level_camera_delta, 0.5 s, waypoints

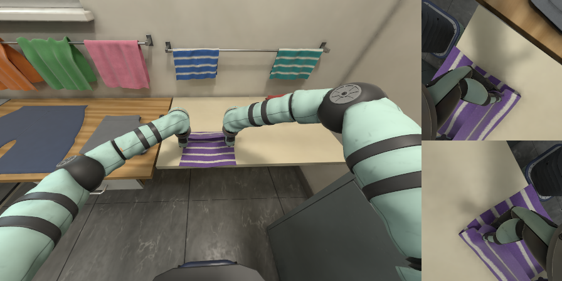R 83 495 469, -16 58 80, 11 82 -57, 0, tips 13 34 105, 18 43 106, 4 41 106. L -111 494 459, 8 58 81, 5 -82 57, 0, tips 12 -31 105, 19 -41 105, 7 -40 106. Base. Head -3 34. Camera 1270, 1 75 67, 100 -1 0

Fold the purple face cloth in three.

R501506489499500500500t502522490i498485493m500492496 L501506489500500500500t502477491i497515493m498507496 B499500500
